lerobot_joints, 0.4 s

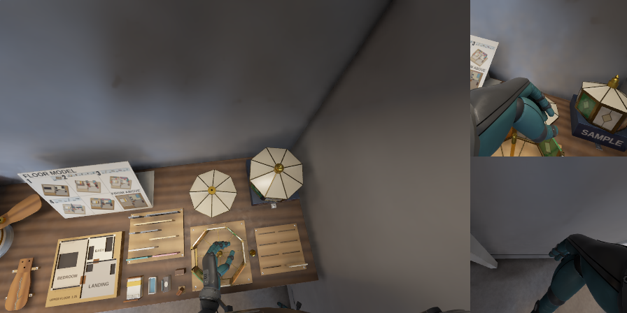R joints -36 -2 -10 35 114 21 16, -157 -222 627, 22 31 -93, -50 -78 -38, 96, tips 15 -12 123, 21 106 124, 4 106 125, -13 107 122. L joints -30 36 -67 113 95 56 -26, 157 23 974, 41 -63 -66, -88 -46 -11, 17, tips 15 -31 125, 21 -63 125, 4 -63 125, -13 -63 121. Torso joints 682. Base. Head -7 69. Camera 216 -7 1740, 36 -4 -93, -12 -99 0
{"right_j1.pos": -35.8, "right_j2.pos": -1.9, "right_j3.pos": -9.9, "right_j4.pos": 35.3, "right_j5.pos": 114.0, "right_j6.pos": 21.3, "right_j7.pos": 16.5, "right_grip.pos": 100, "right_thumb_x.pos": 15.0, "right_thumb_y.pos": -12.1, "right_thumb_z.pos": 123.1, "right_index_x.pos": 21.1, "right_index_y.pos": 105.7, "right_index_z.pos": 124.2, "right_middle_x.pos": 4.0, "right_middle_y.pos": 106.4, "right_middle_z.pos": 125.3, "right_ring_x.pos": -12.5, "right_ring_y.pos": 106.7, "right_ring_z.pos": 121.6, "left_j1.pos": -29.7, "left_j2.pos": 36.5, "left_j3.pos": -66.7, "left_j4.pos": 113.1, "left_j5.pos": 95.0, "left_j6.pos": 56.5, "left_j7.pos": -26.5, "left_grip.pos": 17, "left_thumb_x.pos": 15.2, "left_thumb_y.pos": -31.2, "left_thumb_z.pos": 124.6, "left_index_x.pos": 20.8, "left_index_y.pos": -63.1, "left_index_z.pos": 125.4, "left_middle_x.pos": 4.2, "left_middle_y.pos": -62.6, "left_middle_z.pos": 125.0, "left_ring_x.pos": -12.5, "left_ring_y.pos": -62.9, "left_ring_z.pos": 121.1, "t1.pos": 682.2, "forward.pos": 0.0, "left.pos": 0.0, "turn_left.pos": 0.0, "pan.pos": -6.8, "tilt.pos": 68.7}

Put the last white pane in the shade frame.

{"right_j1.pos": -35.9, "right_j2.pos": -1.9, "right_j3.pos": -9.8, "right_j4.pos": 35.3, "right_j5.pos": 114.1, "right_j6.pos": 21.3, "right_j7.pos": 16.4, "right_grip.pos": 100, "right_thumb_x.pos": 14.9, "right_thumb_y.pos": -12.0, "right_thumb_z.pos": 123.1, "right_index_x.pos": 21.1, "right_index_y.pos": 105.6, "right_index_z.pos": 124.3, "right_middle_x.pos": 3.9, "right_middle_y.pos": 106.3, "right_middle_z.pos": 125.3, "right_ring_x.pos": -12.6, "right_ring_y.pos": 106.7, "right_ring_z.pos": 121.6, "left_j1.pos": -26.7, "left_j2.pos": 27.8, "left_j3.pos": -72.7, "left_j4.pos": 106.5, "left_j5.pos": 96.4, "left_j6.pos": 49.9, "left_j7.pos": -34.1, "left_grip.pos": 17, "left_thumb_x.pos": 15.3, "left_thumb_y.pos": -30.9, "left_thumb_z.pos": 124.6, "left_index_x.pos": 20.5, "left_index_y.pos": -63.6, "left_index_z.pos": 125.5, "left_middle_x.pos": 4.3, "left_middle_y.pos": -62.7, "left_middle_z.pos": 125.0, "left_ring_x.pos": -12.6, "left_ring_y.pos": -62.2, "left_ring_z.pos": 121.1, "t1.pos": 682.2, "forward.pos": 0.0, "left.pos": 0.1, "turn_left.pos": 0.0, "pan.pos": -6.8, "tilt.pos": 68.7}
